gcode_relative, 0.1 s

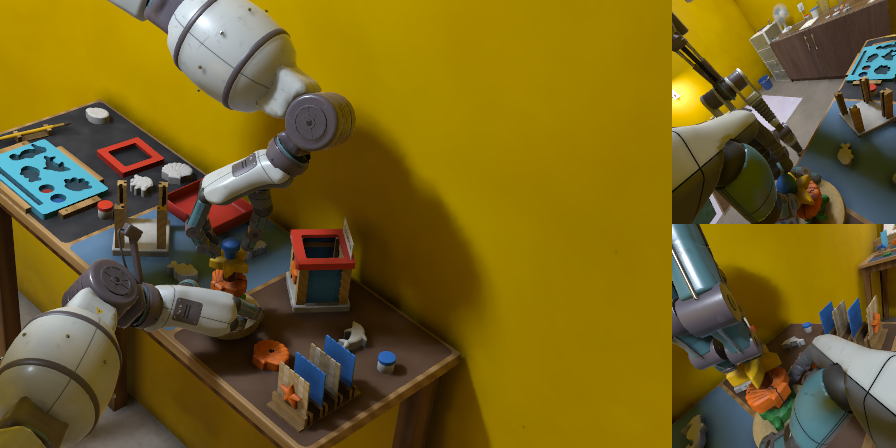R 628 70 31, 51 61 -60, 76 -65 -1, 49, tips 25 10 154, 23 105 155, 9 55 85. L 629 77 153, 1 0 -100, 98 -18 0, 32, tips 21 -32 153, 33 -84 155, 9 -84 154. Base. Camera 205 -1217 1166, 34 74 -58, 93 -35 10

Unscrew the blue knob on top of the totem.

T1 G91 G1 X0.0 Y0.0 Z0.0 A0.0 B0.0 C0.0 S34.4
T2 G91 G1 X0.4 Y-0.5 Z-0.2 A0.0 B0.0 C0.0 S25.9
T2 M100 (thumb) 0.1 -2.4 0.0
T2 M100 (index) 0.0 2.5 0.0
T2 M100 (middle) 0.0 2.5 0.0
